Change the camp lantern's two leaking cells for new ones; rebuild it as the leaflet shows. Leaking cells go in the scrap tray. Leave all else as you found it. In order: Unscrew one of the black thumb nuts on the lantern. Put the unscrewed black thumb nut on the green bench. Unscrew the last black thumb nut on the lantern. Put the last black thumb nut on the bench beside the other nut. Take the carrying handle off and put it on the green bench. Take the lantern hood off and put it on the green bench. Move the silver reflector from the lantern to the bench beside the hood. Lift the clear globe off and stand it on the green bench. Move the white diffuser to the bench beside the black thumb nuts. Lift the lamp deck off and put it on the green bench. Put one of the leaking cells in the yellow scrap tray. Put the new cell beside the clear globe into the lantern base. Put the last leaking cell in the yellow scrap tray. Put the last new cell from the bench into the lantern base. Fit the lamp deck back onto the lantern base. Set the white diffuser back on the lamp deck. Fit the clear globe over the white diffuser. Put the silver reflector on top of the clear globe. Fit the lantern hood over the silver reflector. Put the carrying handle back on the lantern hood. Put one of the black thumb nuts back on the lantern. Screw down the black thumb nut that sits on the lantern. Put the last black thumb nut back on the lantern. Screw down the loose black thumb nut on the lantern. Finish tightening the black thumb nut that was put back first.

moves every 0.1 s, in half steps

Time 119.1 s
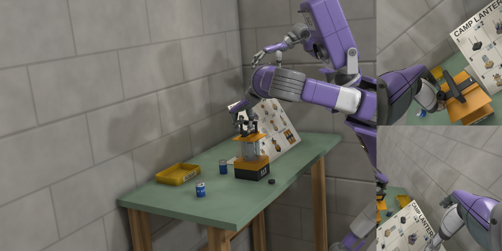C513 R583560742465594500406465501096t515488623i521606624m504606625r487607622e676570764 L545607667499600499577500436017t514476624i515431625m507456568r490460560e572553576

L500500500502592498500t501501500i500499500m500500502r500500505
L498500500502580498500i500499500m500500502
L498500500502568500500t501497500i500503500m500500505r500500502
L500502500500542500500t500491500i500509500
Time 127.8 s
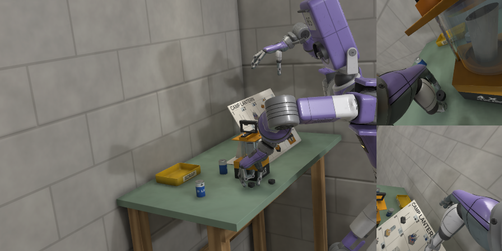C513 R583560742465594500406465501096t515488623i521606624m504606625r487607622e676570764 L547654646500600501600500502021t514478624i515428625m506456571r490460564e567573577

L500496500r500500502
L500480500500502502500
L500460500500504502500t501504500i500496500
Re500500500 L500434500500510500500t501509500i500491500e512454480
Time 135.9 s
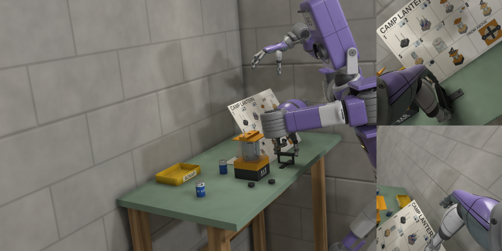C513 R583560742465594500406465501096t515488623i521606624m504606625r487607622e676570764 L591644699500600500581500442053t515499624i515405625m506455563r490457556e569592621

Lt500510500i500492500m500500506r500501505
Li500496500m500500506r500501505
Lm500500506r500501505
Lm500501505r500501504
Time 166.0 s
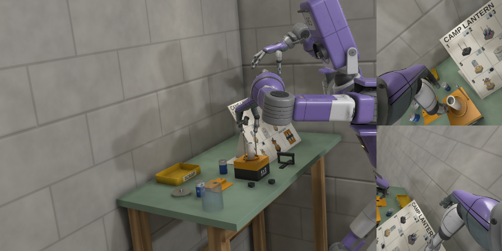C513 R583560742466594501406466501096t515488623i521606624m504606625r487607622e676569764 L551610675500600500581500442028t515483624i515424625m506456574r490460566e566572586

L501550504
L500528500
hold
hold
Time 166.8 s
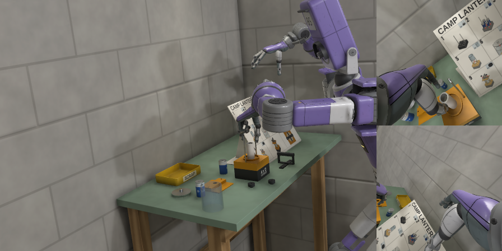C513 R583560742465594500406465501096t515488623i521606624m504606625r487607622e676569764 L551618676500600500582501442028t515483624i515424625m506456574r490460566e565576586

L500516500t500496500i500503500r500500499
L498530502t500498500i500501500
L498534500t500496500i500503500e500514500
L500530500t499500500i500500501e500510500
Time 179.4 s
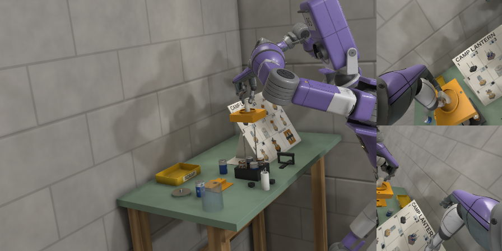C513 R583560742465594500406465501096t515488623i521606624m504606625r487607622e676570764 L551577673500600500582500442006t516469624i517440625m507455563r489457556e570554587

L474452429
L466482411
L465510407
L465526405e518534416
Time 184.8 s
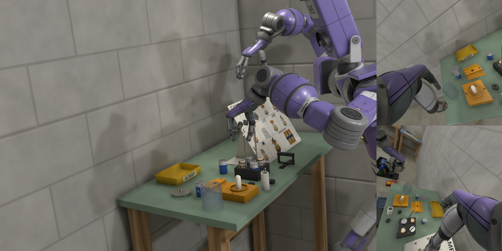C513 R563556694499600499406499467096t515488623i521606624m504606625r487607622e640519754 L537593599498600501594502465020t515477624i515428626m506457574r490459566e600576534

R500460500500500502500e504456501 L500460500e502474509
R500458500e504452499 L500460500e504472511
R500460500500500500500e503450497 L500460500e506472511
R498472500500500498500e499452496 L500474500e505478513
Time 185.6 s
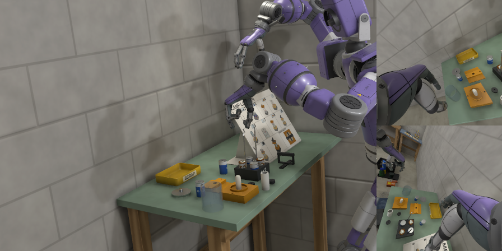C513 R562546694501600500406501467096t515488623i521606624m504606625r487607622e640504753 L537584599500600501594500465020t515477624i515428626m506457574r490459566e602570538

hold
hold
B500500504
B502499517
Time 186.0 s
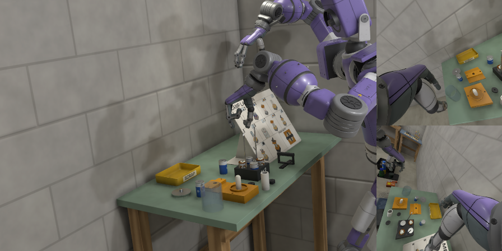C513 R562546693500600500406500466096t515488623i521606624m504606625r487607622e640505753 L537584599499600501594501466020t515477624i515428626m506457574r490459566e602570538

B504497535
B505496547
B504496546
B503497536
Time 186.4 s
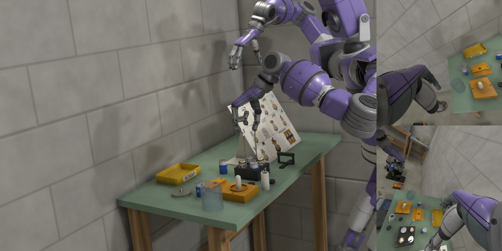C513 R555546683500600500411500455096t515488623i521606624m504606625r487607622e625504751 L541584585499600501597501477020t515477624i515428626m506457574r490459566e614570533

B502498518
hold
hold
hold
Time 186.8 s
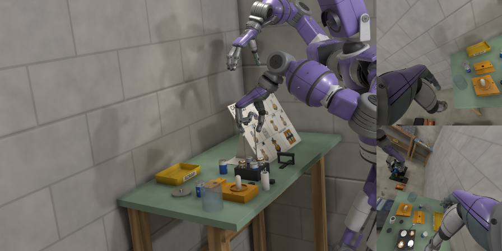C513 R554546680500600500412500452096t515488623i521606624m504606625r487607622e621504751 L543584582499600501598501480020t515477624i515428626m506457574r490459566e617570532

hold
hold
hold
hold
R500500500 L500500500
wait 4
Ri499500500m500487500r500495501
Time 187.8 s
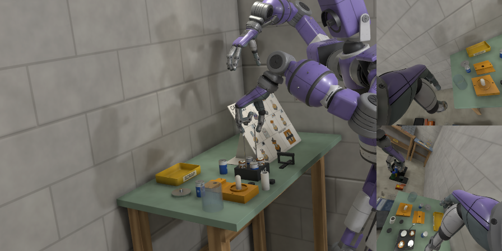C513 R554546680500600500412500452096t515488623i521606624m504606625r487607622e622505751 L543584582499600501598501480020t515477624i515428626m506457574r490459566e617570532

Ri496500500m500461491r500472499
Ri495500500m501445468r501441477
Ri496500500m502456454r502443452
Rm502480462r504470449
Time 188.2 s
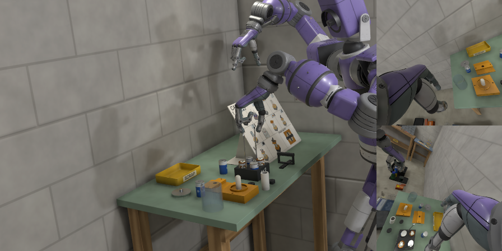C513 R554546680500600500412500452072t515488623i516605624m505545585r490541585e622505751 L543584582499600501598501480020t515477624i515428626m506457574r490459566e617570532

hold
Rr500499492
Rr500500497
hold
R498500508500502500500
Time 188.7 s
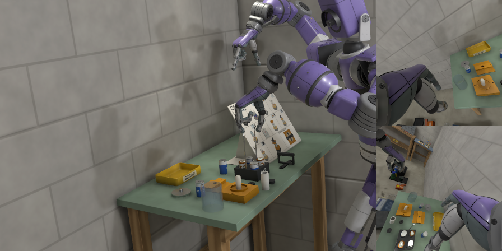C513 R554546680500600500412500453072t515488623i516605624m506544575r490540566e622505751 L543584582499600501598501480020t515477624i515428626m506457574r490459566e617570532

R495498522498508502500
R492498537494514501500
R493500554492518500500e525526528
R490504565489522502500e532534533
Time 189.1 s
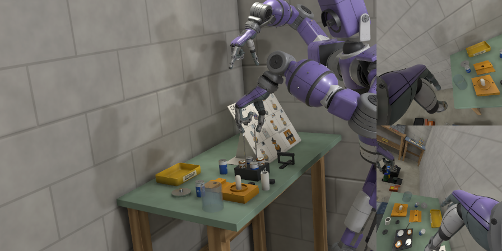C513 R552546689499600495407497463072t515488623i516605624m506544575r490540566e625509755 L543584582499600501598501480020t515477624i515428626m506457574r490459566e617570532

R491508574485526501500e533544538
R492516578484526499500e530556541
R493526574482526496500e524568540
R492538566478526495500e517578536
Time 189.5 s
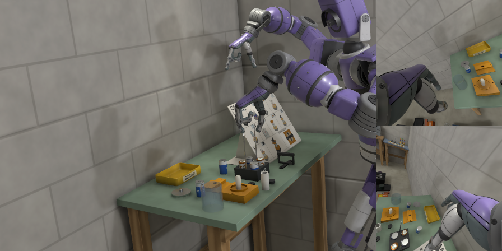C513 R550550705498598481402495482072t515488623i516605624m506544575r490540566e631521764 L543584582499600501598501480020t515477624i515428626m506457574r490459566e617570532

R491548551479524493500e506582532
R491554533479518492500e493584525
R487562514478514489500e480588518
R484562490480508490500e467586509
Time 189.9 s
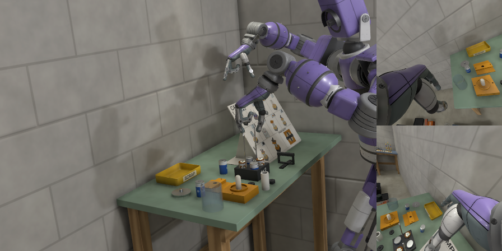C513 R548562710501593464400499495072t515488623i516605624m506544575r490540566e630540770 L543584582499600501598501480020t515477624i515428626m506457574r490459566e617570532

R482560470484504490500e453580502
R480552451490498492500e440572493
R481546437492494490500e432564484
R483534427495492493500e429548477
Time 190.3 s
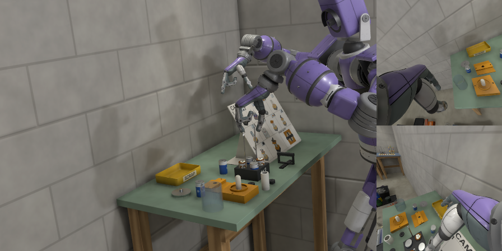C513 R544572698509590456400506493072t515488623i516605624m506544575r490540566e618556768 L543583582499600501598501480020t515477624i515428626m506457574r490459566e617570532

R486532423499492496500e434534474
R489522426502490498500e437520470
R494514433504490499500e445508472
R496512440506490499500e449504473
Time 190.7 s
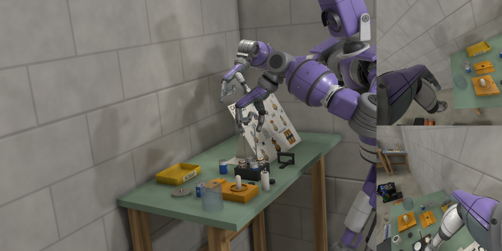C513 R542577682514590459401508486072t515488623i516605624m506544575r490540566e604561762 L543584582499600501598501480020t515477624i515428626m506457574r490459566e617570532

R499506449506492501500e456500474
R500504463504494501500e471498482
R499502475504496501500e480496488
R501502488
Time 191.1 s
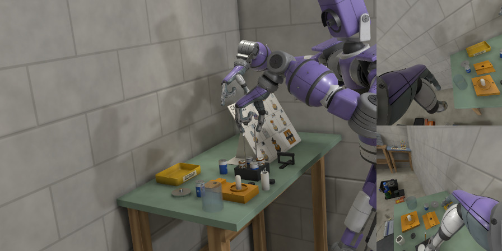C513 R542578675515592463402509482072t515488623i516605624m506544575r490540566e596561757 L543584582499600501598501480020t515477624i515428626m506457574r490459566e617570532

hold
hold
hold
R500506500t500502501i500494502
R500516500t500507501i500488501
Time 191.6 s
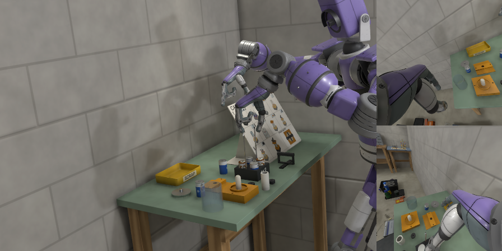C513 R542579675515592463402508482071t515488623i516604624m506544575r490540566e596561757 L543584582499600501598501480020t515477624i515428626m506457574r490459566e617570532

R500540500t500512501i500485501
R500564500t500513501i500489500
R500586500i500490500
R500596500i500488500
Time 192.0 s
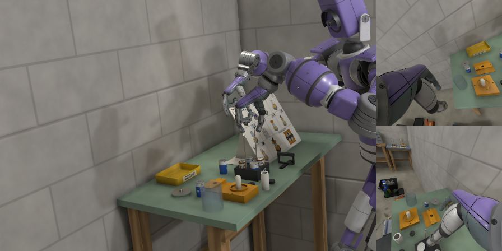C513 R542591675515592463402509482047t515503626i516587626m506544575r490540566e599565759 L543584582499600501598501480020t515477624i515428626m506457574r490459566e617570532

R500600502t500504499
R500602502t500509500
R500604500t500510500
R500600500t500509500
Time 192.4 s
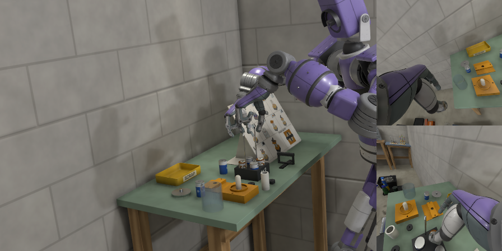C513 R542614675515592463402509482035t515511625i516578626m506544575r490540566e602571759 L543584582499600501598501480020t515477624i515428626m506457574r490459566e617570532

R500596500t500498500i500496500m500500499
R502590500t500504499i500490499m500500498r500500499
R500568500t500503499i499500500m499500500r500500501e501518494
R500546500t500507499i500497499m500499500r500500499
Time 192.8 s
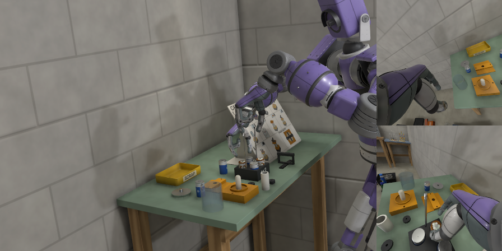C513 R542633675515592463402509482027t515516624i515572625m506544574r490540565e603577758 L543584582499600501598501480020t515477624i515428626m506457574r490459566e617570532

R500522500t500501500i500505500m500500501r500500501
hold
hold
R500500500
hold
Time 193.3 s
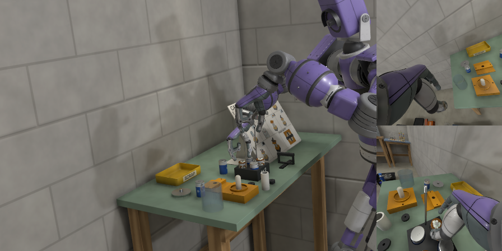C513 R542636675515592463402508482028t515517624i515576625m506544574r490540566e603578758 L543584582499600501598501480020t515477624i515428626m506457574r490459566e617570532

hold
R500514500t500501500
R502528498500500502500t500505500i500496500m500500499r500500499
R502530498t500501500i500499500m500499500r500500499
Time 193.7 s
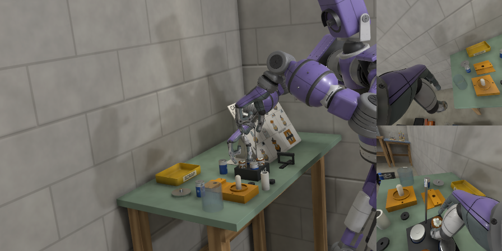C513 R542639675514592463402508482024t515520624i515574625m506544574r490540566e604580757 L543584582499600501598501480020t515477624i515428626m506457574r490459566e617570532

R500524500m500499500r500500499
R500514502m500500501r500500501
Rm500501500r500500501
R500500500
Rt500503500i500498500
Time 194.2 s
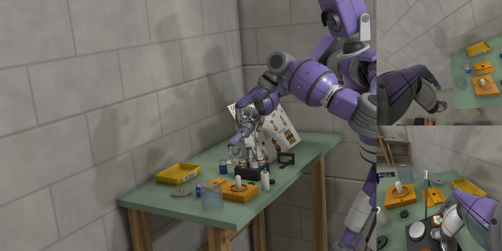C513 R542642675514592463402508482026t515518624i515575625m506544574r490540566e604581757 L543584582499600501598501480020t515477624i515428626m506457574r490459566e617570532

Rt500505500i500496500
hold
Rt500504500i500496500
Rt500504500i500496500
Rt500501500i500496500
Ri500501500
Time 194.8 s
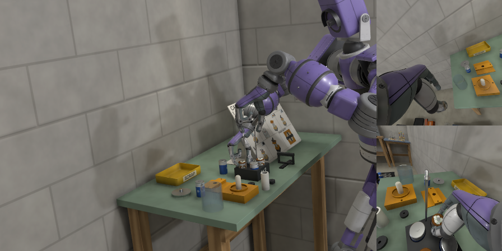C513 R542642675514592463402507482018t515524625i515570625m506544574r490540566e604581757 L543584582499600501598501480020t515477624i515428626m506457574r490459566e617570532

Rt500506499i500495499m500500499r500500499
Rt501512498i501490498m500500497r500500497
Rt501513497i501488497
Rt501514497i502487497m500500497r500500497
Rm500500497r500500497
Rm500500497r500500497
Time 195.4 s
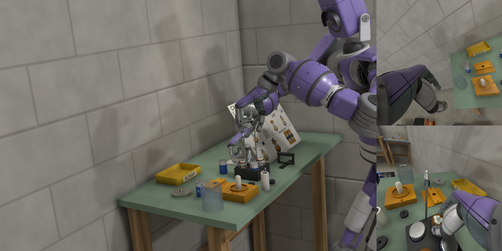C513 R542642675514592463402507482016t515525624i516568625m506544570r490540562e604581757 L543584582499600501598501480020t515477624i515428626m506457574r490459566e617570532

Rt501515496i501487496m500500497r500500497
Rm500500497r500501497
R500498500t501517495i501484496m500500497r500501497
R500488500t501519494i502482495m500500497
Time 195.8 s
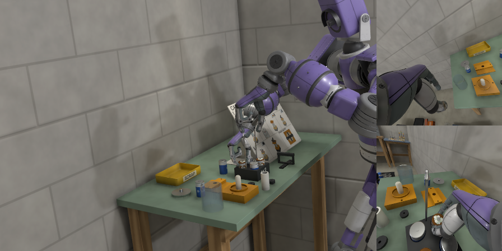C513 R542642675514592463402508482015t515526624i515569625m506544566r490541558e604581757 L543584582499600501598501480020t515477624i515428626m506457574r490459566e617570532

R498470500m500500497r500501498
R498444500t502518495m500501498
R500422500r500501499
R500408500
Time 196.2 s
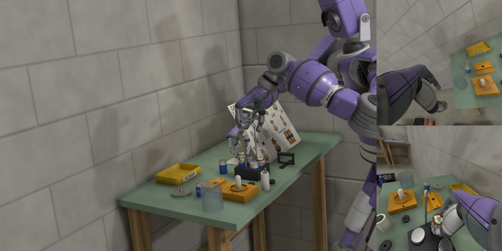C513 R542631675514592463402507482015t515527624i515569625m506545563r490542556e604577758 L543584582499600501598501480020t515477624i515428626m506457574r490459566e617570532

R498400502
R488398499
R477408501500502498500
R459430502500514498500
